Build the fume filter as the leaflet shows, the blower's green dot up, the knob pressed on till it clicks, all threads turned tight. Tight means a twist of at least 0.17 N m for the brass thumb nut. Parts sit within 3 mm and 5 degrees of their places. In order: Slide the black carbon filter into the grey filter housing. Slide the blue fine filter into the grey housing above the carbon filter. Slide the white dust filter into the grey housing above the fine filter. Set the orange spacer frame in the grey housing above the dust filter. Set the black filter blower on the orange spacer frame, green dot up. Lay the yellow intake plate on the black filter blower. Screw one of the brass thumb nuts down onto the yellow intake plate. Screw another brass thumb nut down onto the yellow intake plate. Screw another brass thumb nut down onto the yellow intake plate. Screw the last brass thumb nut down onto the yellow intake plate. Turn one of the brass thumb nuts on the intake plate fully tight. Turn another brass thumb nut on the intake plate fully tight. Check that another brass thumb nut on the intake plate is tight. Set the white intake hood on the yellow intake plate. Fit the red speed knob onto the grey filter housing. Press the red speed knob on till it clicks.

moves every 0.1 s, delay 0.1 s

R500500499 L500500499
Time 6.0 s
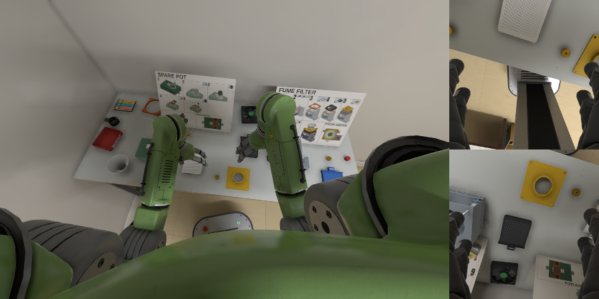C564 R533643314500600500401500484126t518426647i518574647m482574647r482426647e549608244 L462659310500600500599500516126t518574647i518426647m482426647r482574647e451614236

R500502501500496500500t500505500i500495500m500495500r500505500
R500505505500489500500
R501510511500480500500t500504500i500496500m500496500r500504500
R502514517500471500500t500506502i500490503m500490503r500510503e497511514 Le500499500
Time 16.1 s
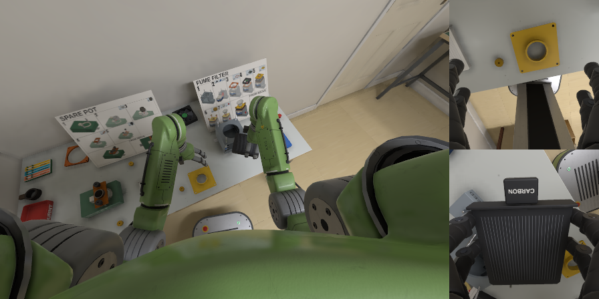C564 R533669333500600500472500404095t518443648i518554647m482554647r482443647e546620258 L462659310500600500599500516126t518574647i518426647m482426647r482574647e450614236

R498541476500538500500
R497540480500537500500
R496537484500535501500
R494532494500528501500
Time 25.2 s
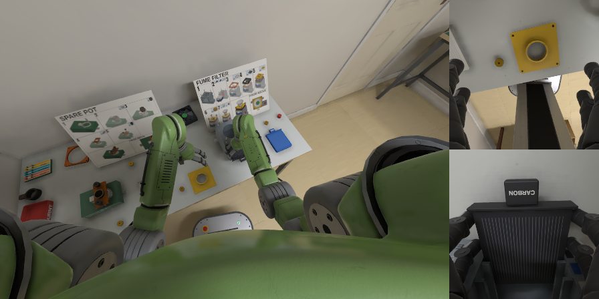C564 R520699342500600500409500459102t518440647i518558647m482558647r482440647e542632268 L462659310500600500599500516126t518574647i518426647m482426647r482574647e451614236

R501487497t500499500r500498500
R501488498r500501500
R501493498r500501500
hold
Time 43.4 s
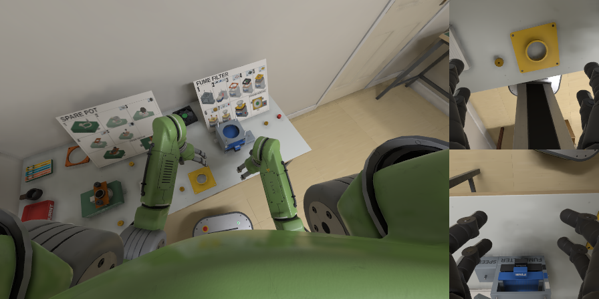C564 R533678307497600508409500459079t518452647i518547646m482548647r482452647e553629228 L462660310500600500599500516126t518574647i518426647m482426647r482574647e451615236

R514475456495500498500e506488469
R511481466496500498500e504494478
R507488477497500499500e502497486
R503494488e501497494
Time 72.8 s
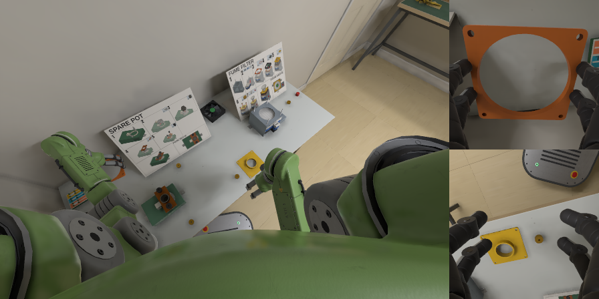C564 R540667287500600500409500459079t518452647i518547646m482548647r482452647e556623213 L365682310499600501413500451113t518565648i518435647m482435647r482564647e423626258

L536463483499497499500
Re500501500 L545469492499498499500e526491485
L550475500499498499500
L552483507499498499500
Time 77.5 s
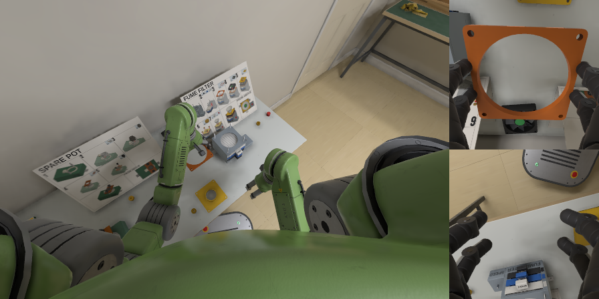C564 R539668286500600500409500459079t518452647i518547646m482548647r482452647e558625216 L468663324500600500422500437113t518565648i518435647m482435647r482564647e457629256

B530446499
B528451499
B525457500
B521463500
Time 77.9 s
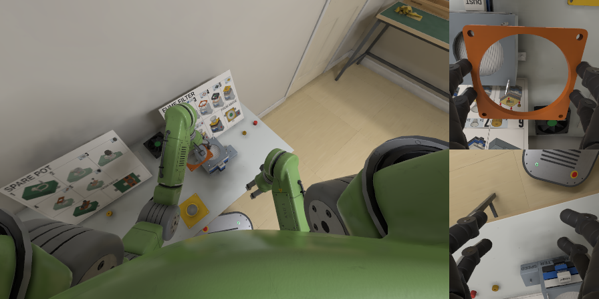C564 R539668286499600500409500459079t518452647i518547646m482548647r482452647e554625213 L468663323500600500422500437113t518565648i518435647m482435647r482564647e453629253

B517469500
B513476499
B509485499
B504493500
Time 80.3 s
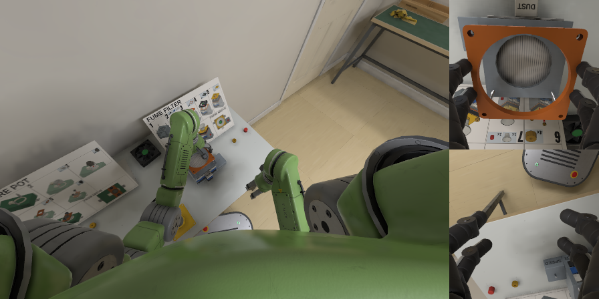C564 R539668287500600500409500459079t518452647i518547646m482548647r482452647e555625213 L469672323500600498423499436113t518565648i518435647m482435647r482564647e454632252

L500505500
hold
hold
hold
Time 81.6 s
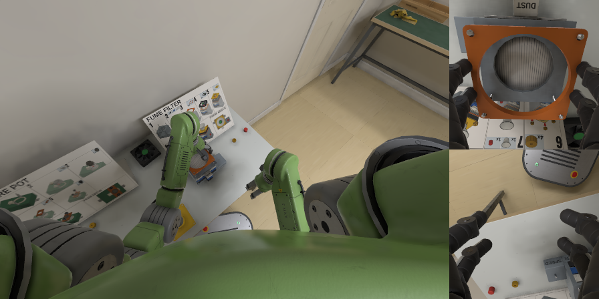C564 R539668287500600500409500459079t518452647i518547646m482548647r482452647e555625214 L469675323500600498423499436113t518565648i518436647m482435647r482564647e454633252

L500517499
L500514499
L499510499
hold
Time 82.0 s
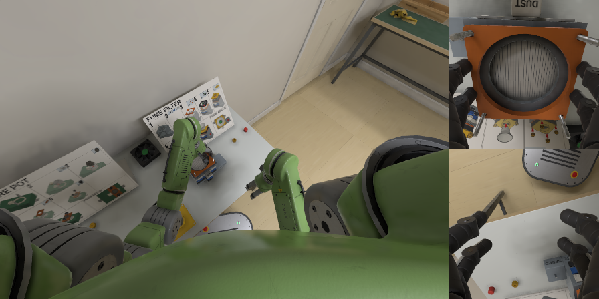C564 R539668287500600500409500459079t518452647i518547646m482548647r482452647e555625213 L469681323500600498423499436113t518565648i518436647m482435647r482564647e454636250

L500501500
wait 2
Lt500474502i500545500m500546500r500453499
Lt500491502i500515503m500516503r500484503
Lt500501500i500499500m500499500r500501500
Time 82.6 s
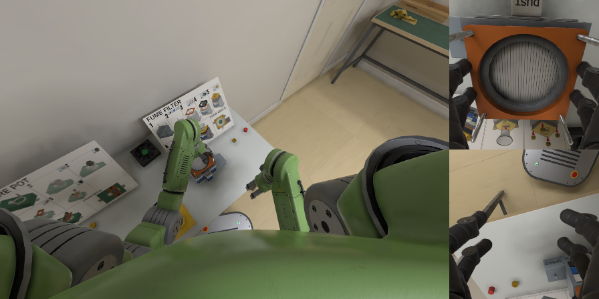C564 R539668287500600500409500459079t518452647i518547646m482548647r482452647e555625214 L469683323501600499423500436115t518566648i518435647m482435647r482565647e454636250

Lt500501500i500499500m500499500r500501500
Lt500501500i500498500m500498500r500501500
L499499499t500502500r500501500
L500490499t500506500i500495501m500496501r500505501
L499479500t500506499i500495500m500494500r500506500
L497467501500499501500
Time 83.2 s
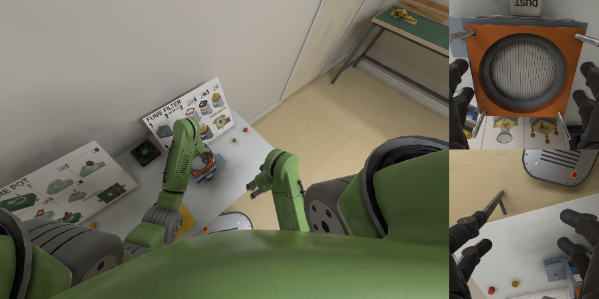C564 R539668287500600500409500459079t518452647i518547646m482548647r482452647e555625213 L469680323500600499423499436126t518572647i518429647m482429647r482571647e454636250

L493461502499499502500r500502500
L487462501497498503500i500499499
L480468496496498504500
L472477482496498505500
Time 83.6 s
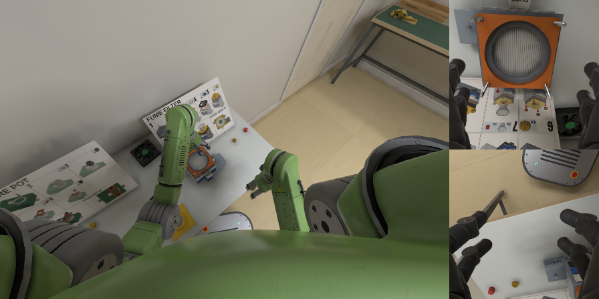C564 R539668287500600500409500459079t518452647i518547646m482548647r482452647e555625214 L465665324497600496425496435126t518574646i518427647m482426647r482574647e454629254

L467484469495498505500i500499500
L464490460495498506500
L464495457495499506500
L463500457495499506500
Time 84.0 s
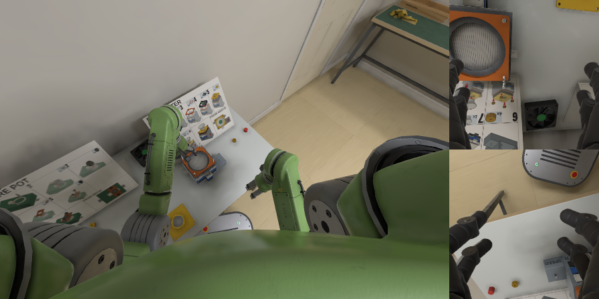C564 R539668287500600500409500459079t518452647i518547646m482548647r482452647e555625214 L451659311490599490427486433126t518574646i518426647m482426647r482574647e451618245

Re500501500 L460504463496498505500e498485467
L455510477497498504500
L452515493
L452519510500499500500
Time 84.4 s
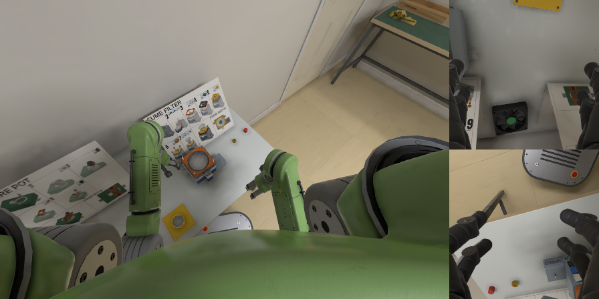C564 R539669287500600501409500459079t518452647i518547646m482548647r482452647e555626214 L433662298485598485429479433126t518574646i518426647m482426647r482574647e450615233

L455520524502499499500e493513527
L459521534504499498500e488510534
Re500501501 L463521539504499497500e484510538
L466519543505499497500
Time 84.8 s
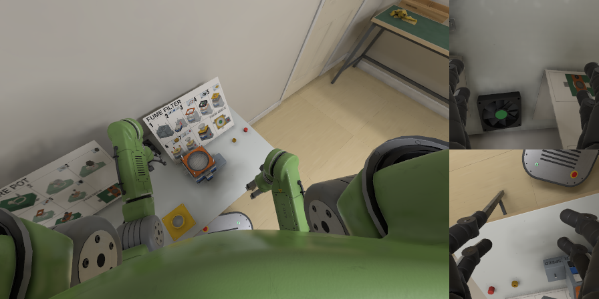C564 R539667287500600500409500459079t518452647i518547646m482548647r482452647e555625214 L416670308489598487430483431126t518574646i518426647m482426647r482574647e448618242

L468519545506499497500
L470519545506499497500
L471520546506499497500
L471521546506500497500
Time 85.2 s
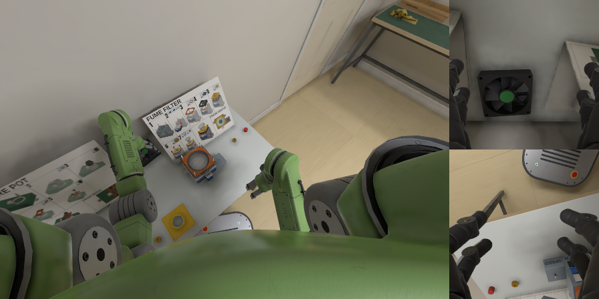C564 R540667287500600500409500459079t518452647i518547646m482548647r482452647e555625214 L403678326494599491430490429126t518574646i518426647m482426647r482574647e439620259

L473523544506500497500
L477524538506499497500
L482524529505499498500
L490521517
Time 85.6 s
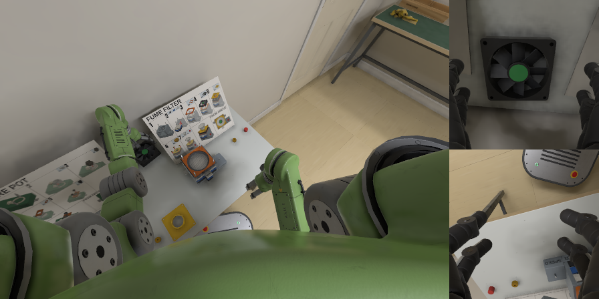C564 R540667286500600500409500459079t518452647i518547646m482548647r482452647e556625213 L393688342500600497430497428126t518574646i518426647m482426647r482574647e429618274

L497517507503500500500
L501510502
hold
hold
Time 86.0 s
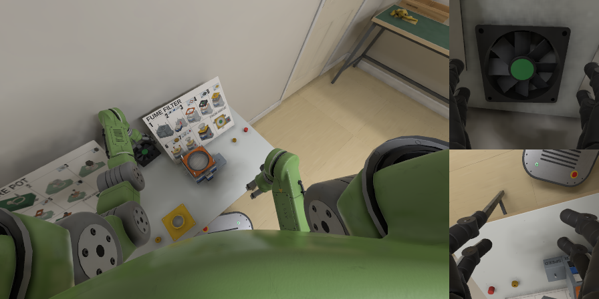C564 R540667286500600500409500459079t518452647i518547646m482548647r482452647e556625213 L391695345500600499430499428126t518574646i518426647m482426647r482574647e426618279

hold
hold
hold
L500507500
L500515500
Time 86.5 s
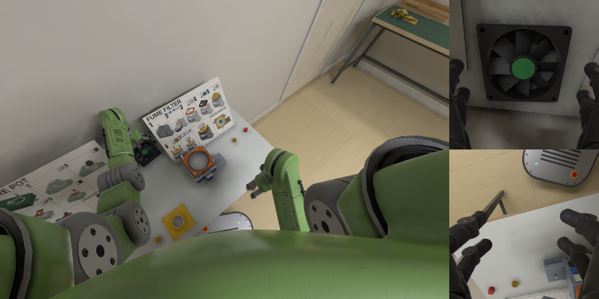C564 R540667286500600500409500459079t518452647i518547646m482548647r482452647e555625213 L391695345500600499430500428126t518574646i518426647m482426647r482574647e426618278

L500521499
L501521499
L501520499
L500515500
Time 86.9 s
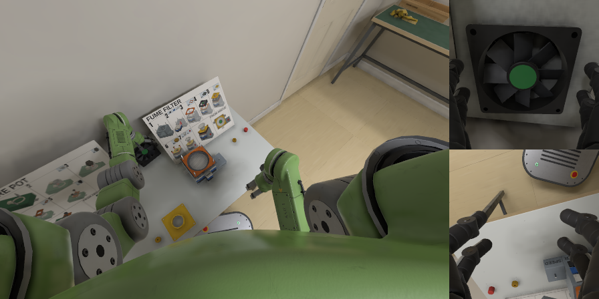C564 R540667286500600500409500459079t518452647i518547646m482548647r482452647e555625213 L391703345500600499430499428126t518574646i518426647m482426647r482574647e425619280

L500509499
hold
L501499499
hold
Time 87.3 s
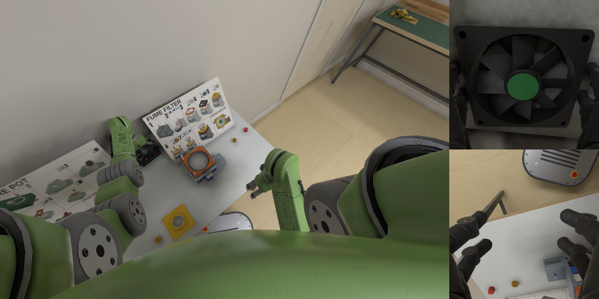C564 R540667286500600500409500459079t518452647i518547646m482548647r482452647e556625213 L391707346500600499430500428126t518574646i518426647m482426647r482574647e425619281

hold
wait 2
L501498499
hold
L501499499
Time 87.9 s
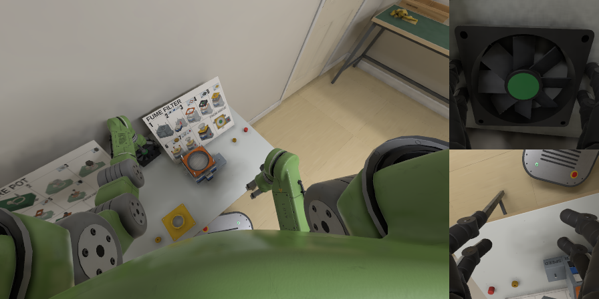C564 R540667286500600500409500459079t518452647i518547646m482548647r482452647e556625213 L391707346500600500430500428126t518574646i518426647m482426647r482574647e425619281

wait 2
Lt500494500i500506500m500506500r500494500
Lt500489500i500511500m500512500r500489500
Lt500495502i500506502m500507502r500494502
Lt500486503i500522504m500522504r500478504
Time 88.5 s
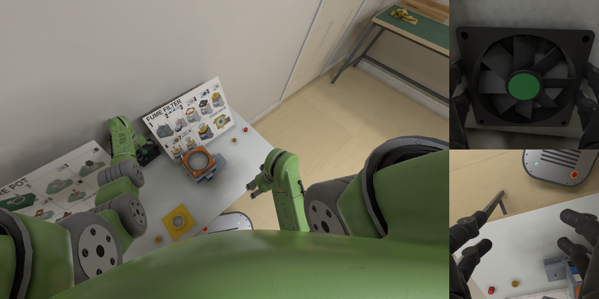C564 R540667286500600500409500459079t518452647i518547646m482548647r482452647e555625213 L391707346500600499430500428118t518567647i518433647m482433647r482567647e425619281

Lt500471504i500544503m500544503r500456503
Lt500461501i500557497m500558497r500442497
L501496499i500557497
L501489500r500444497
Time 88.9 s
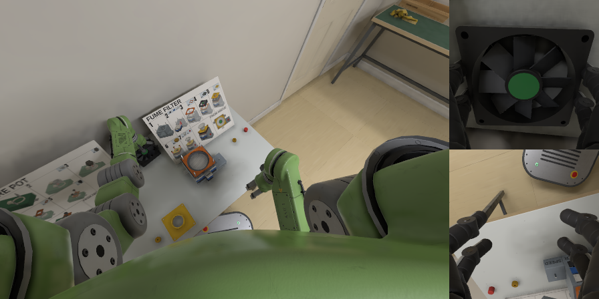C564 R540667286500600500409500459079t518452647i518547646m482548647r482452647e555625213 L391707346500600499430500428114t518564648i518435648m482435648r482564648e425619281

L500480500m500558497
L500474500
L501474499
L501478499
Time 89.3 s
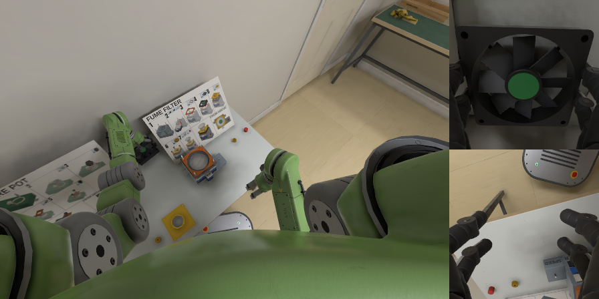C564 R540667286500600500409500459079t518452647i518547646m482548647r482452647e556625213 L391699346500600500430500428114t518564648i518435648m482435648r482564648e426619279

L501486499
L500494499500500500500
hold
hold
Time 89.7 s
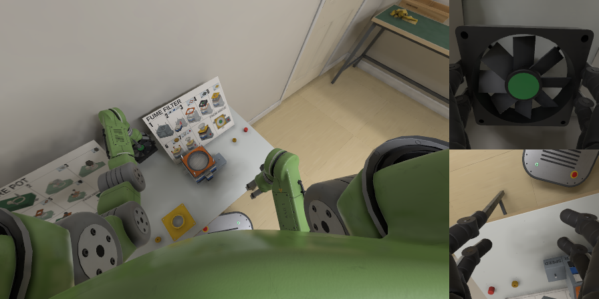C564 R540667286500600500409500459079t518452647i518547646m482548647r482452647e555625213 L391694346500600500430500428114t518564648i518435648m482435648r482564648e427619278

hold
L507495492500501501500
L514491483499501502500
L522488471498502503500
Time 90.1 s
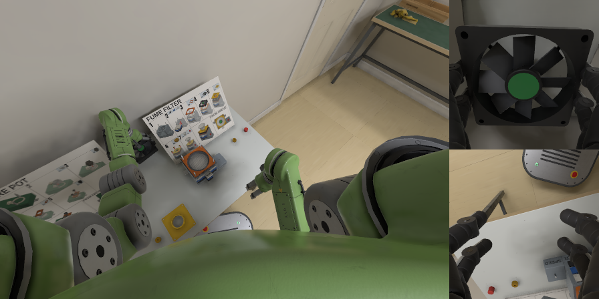C564 R540667286500600500409500459079t518452647i518547646m482548647r482452647e556625213 L393693343499600500430499429114t518564648i518435648m482435648r482564648e428620277

L527484463498502503500
L532483458497503504500
L533482456497503504500
L533482456497503504500
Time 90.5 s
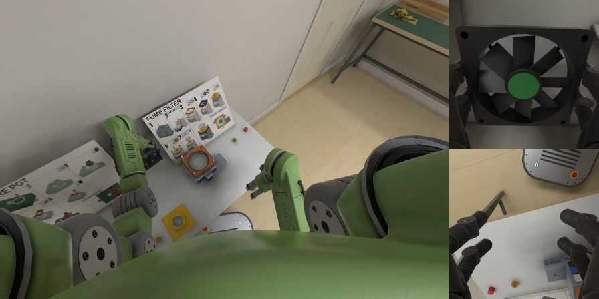C564 R540667286500600500409500459079t518452647i518547646m482548647r482452647e555625213 L404687329493600497427493432114t518564648i518435648m482435648r482564648e437625262

L533482456496502504500
L533483456496502504500
L533483457496503504500
L534482457497503504500e514490457
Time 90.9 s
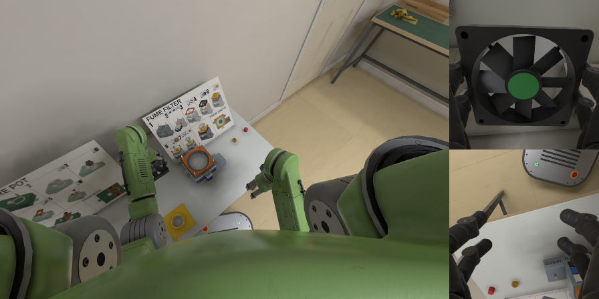C564 R540667287500600500409500459079t518452647i518547646m482548647r482452647e555625214 L417680310487599494426486435114t518564648i518435648m482435648r482564648e447626243

Re500499499 L536480459497504504500e510486458
L537478464497505504500
L538477473497506503500
L533477490497507502500
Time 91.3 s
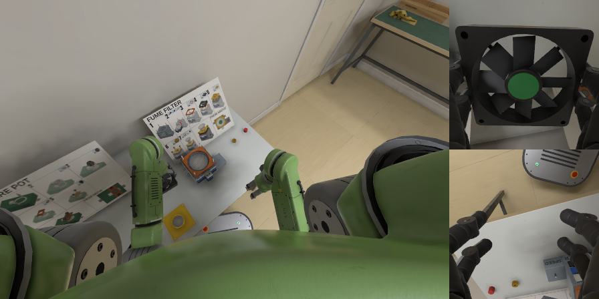C564 R539668287500600501409500459079t518452647i518547646m482548647r482452647e555626214 L431672295480598492423479440114t518564648i518435648m482435648r482564648e451623226

L527480509498509501500
L518483531499509499500
L512486546500509497500
L509488554500508496500
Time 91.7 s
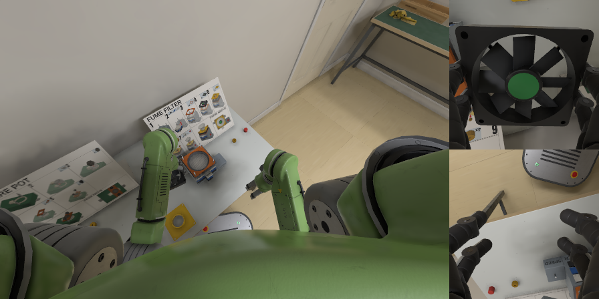C564 R539668287500600501409500459079t518452647i518547646m482548647r482452647e555626214 L442664302478597493416478450114t518564648i518435648m482435648r482564648e450618228

L511489554501507495500
L519490547502503493500
L528492537503497492500
L538495520503491491500
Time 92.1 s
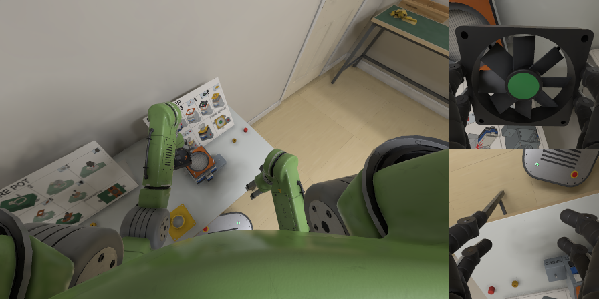C564 R539668286500600500409500459079t518452647i518547646m482548647r482452647e555626213 L448660322486599495411485456114t518564648i518435648m482435648r482564648e451616248

L544499504504487491500
L542507494504486492500e505513494
L535513491503488494500e503514490
Re500498499 L521518493502492496500
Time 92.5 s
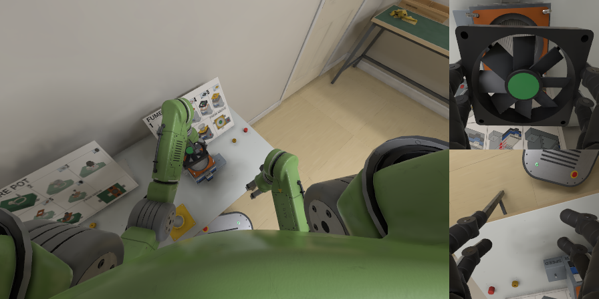C564 R539668286500600500409500459079t518452647i518547646m482548647r482452647e555625214 L465661324497600498419496441114t518564648i518435648m482435648r482564648e453618253

L509518496
L502511499
hold
hold
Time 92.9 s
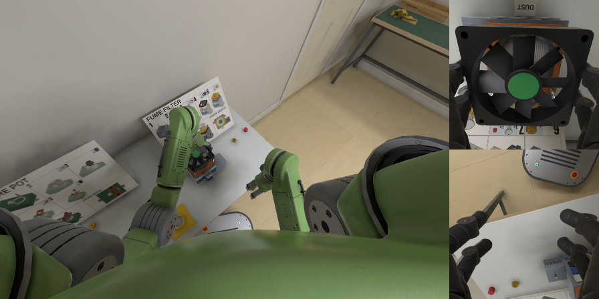C564 R539667286500600500409500459079t518452647i518547646m482548647r482452647e555624213 L470667323500600499422499437114t518564648i518435648m482435648r482564648e454623251

hold
hold
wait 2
L499500499
Lt500464501i500558497m500559496r500445497
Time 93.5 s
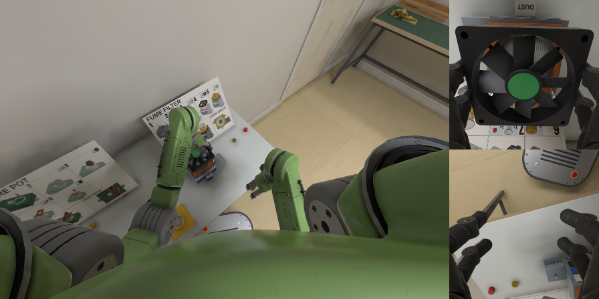C564 R539667287500600500409500459079t518452647i518547646m482548647r482452647e555624214 L469667323500600499422499437114t518564648i518435648m482435648r482564648e454623251

hold
hold
L500502499
L500506499
L500507499
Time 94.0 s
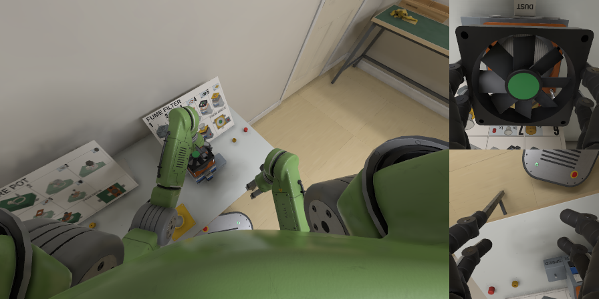C564 R539667287500600500409500459079t518452647i518547646m482548647r482452647e555624214 L469667323500600499422499437114t518564648i518435648m482435648r482564648e454623251

L500505499
L500505499
L500507499
L500505499
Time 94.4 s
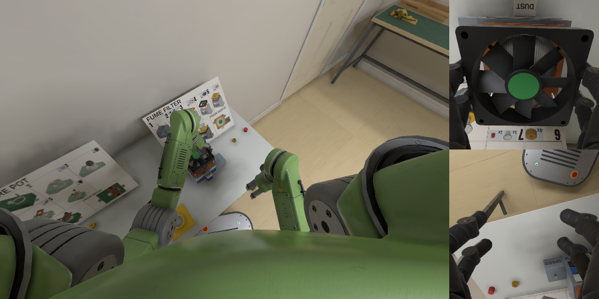C564 R539667287500600500409500459079t518452647i518547646m482548647r482452647e555624213 L469670323500600499422499437114t518564648i518435648m482435648r482564648e454625250

hold
hold
L499508499
L499516499
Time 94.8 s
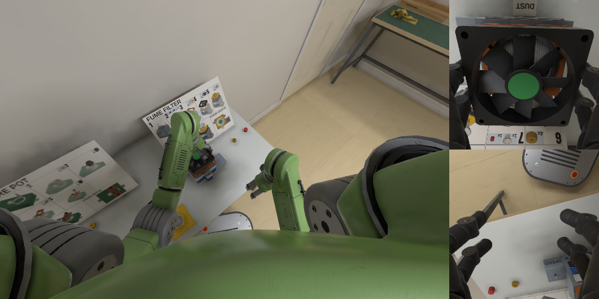C564 R539667287500600500409500459079t518452647i518547646m482548647r482452647e555624213 L469672323500600499422499437114t518564648i518435648m482435648r482564648e454625250

L500517499
L500512500
L500506500
L500502499
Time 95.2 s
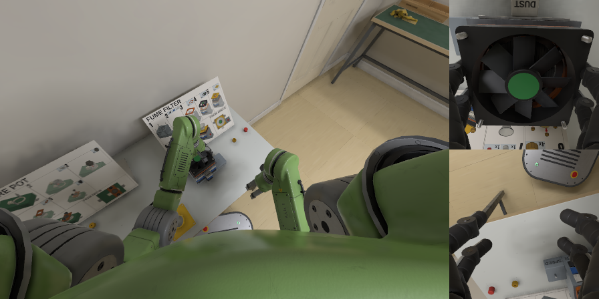C564 R539667287500600500409500459079t518452647i518547646m482548647r482452647e555624213 L469678323500600499422499437114t518564648i518435648m482435648r482564648e453628249

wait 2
Lt500480503i500533503m500534503r500469503
Lt500498501i500503501m500503501r500497501
Lt500501500i500499500m500499500r500501500
Lt500501500i500499500m500499500r500501500
Lt500501500i500499501m500499501r500501501
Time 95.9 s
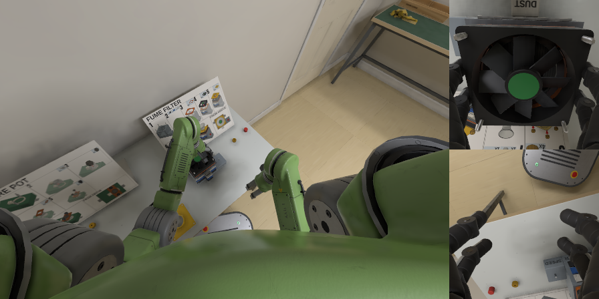C564 R539667287500600500409500459079t518452647i518547646m482548647r482452647e555624214 L469679323500600499422499437119t518567648i518432648m482432648r482567648e453628249

L500498499500499500500t500502500i500499501m500499501r500502501
L500491499t500502500i500499501
L499482499
L499476498t500501500r500499500
L499474496500501500500t500503500i500499499m500498499r500501499
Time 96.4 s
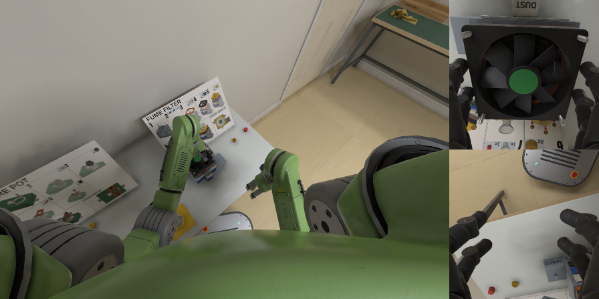C564 R539667287500600500409500459079t518452647i518547646m482548647r482452647e555624213 L469675323500600499423499436123t518570648i518430649m482431649r482569649e453627249

L498477488500503500500t500503499i500498498r500503498
L497481482500504500500i500497498m500497498r500504498
L497485480500504500500
L497488484500504500500m500498499r500502499
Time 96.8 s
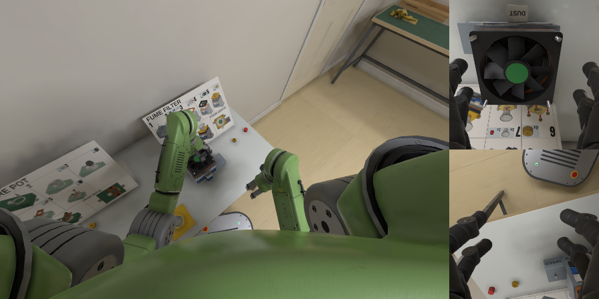C564 R539667286500600500409500459079t518452647i518547646m482548647r482452647e555624213 L468666319500600500421500439126t518573647i518429647m482429648r482571647e453623246

L498494490
Li500499500
L500500500
L500500501500500500500
